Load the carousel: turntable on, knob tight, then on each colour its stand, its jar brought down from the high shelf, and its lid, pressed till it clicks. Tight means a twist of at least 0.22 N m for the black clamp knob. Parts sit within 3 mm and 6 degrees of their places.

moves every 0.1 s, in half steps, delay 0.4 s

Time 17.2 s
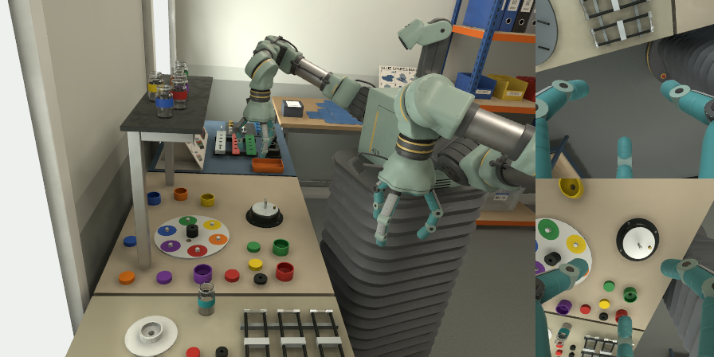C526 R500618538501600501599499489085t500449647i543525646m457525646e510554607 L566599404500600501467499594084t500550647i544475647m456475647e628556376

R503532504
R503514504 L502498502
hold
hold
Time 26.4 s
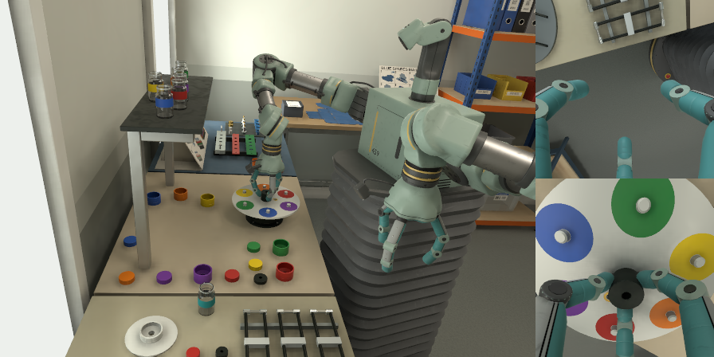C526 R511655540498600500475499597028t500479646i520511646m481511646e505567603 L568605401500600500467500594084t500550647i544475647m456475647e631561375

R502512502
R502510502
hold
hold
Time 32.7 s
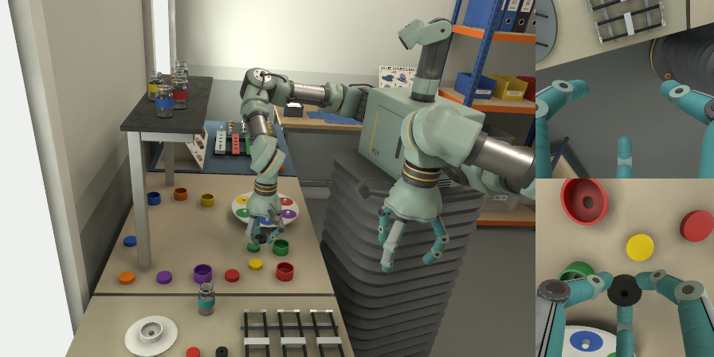C526 R507657489500600500400500505028t500478646i518511646m480512645e498566550 L568605401500600501467500594084t500550647i544475647m456475647e631560375

R511482608502432500500
R511482611500432500500
R510482618500430500500
R511484622500432500500e522486618
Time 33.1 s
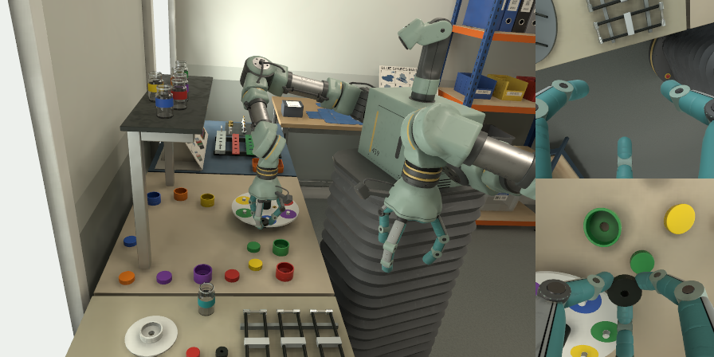C526 R508654504500600500404500471028t500478646i518511646m480512645e498560565 L568605401500600500467500594084t500550647i544475647m456475647e631560375

R511486620500438500500e529494619
R509488612500448500500e532500613
R506492590500462500500e529506593
R505494566502476500500e522516572
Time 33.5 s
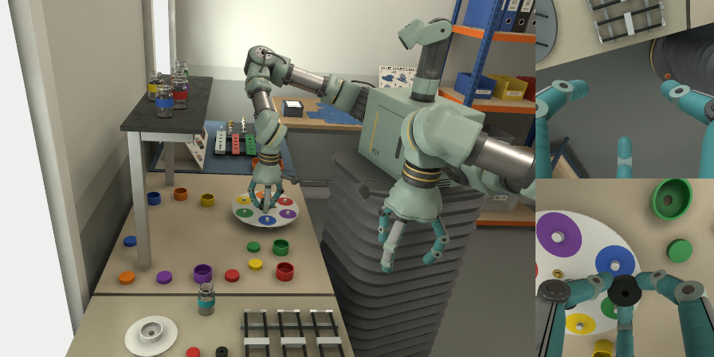C526 R510652522500600500422500437028t500478646i518511646m480512645e501556582 L568605401500600501467500594084t500550647i544475647m456475647e631561375

R503498538
Rt500513494i481487489m518492492
R501498506i482488490m517493492
hold
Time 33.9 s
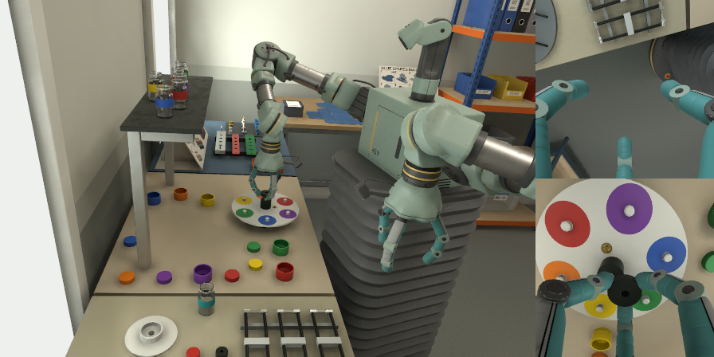C526 R511650538500600499440499420028t500478646i518511646m480512645e506556599 L568605401500600500467500594084t500550647i544475647m456475647e631561375

hold
hold
R502506502500500502500
R504514501
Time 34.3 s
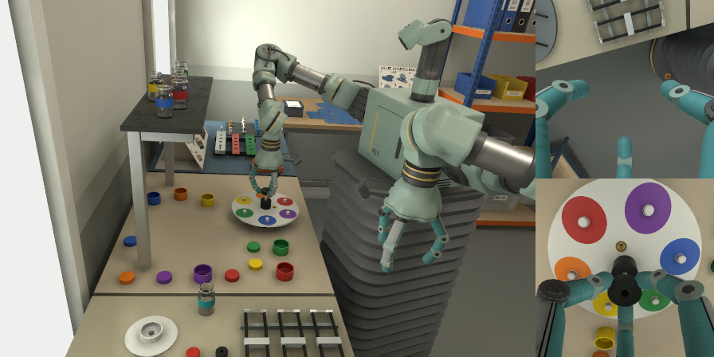C526 R511651540500600500442500419029t500478646i519510646m480513646e506558602 L568605401500600500467500594084t500550647i544475647m456475647e631561375

R504520501
R504520501
R502516502i480489489m516490492
R502512502
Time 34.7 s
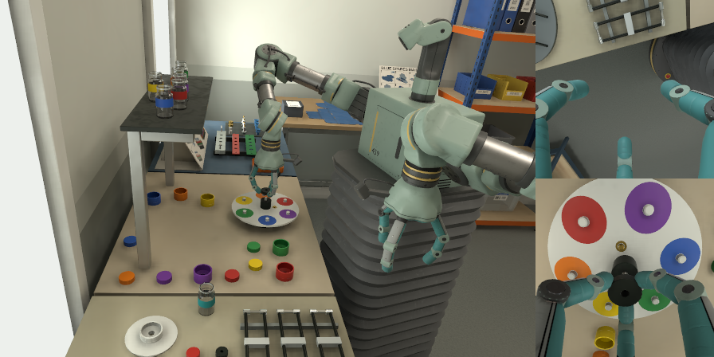C526 R511651540500600500442500419029t500478646i519510646m480513645e506558601 L568605401500600500467500594084t500550647i544475647m456475647e631561375

R500508502
hold
Ri480489488m518490491
Rt501516492i477487486m520489489
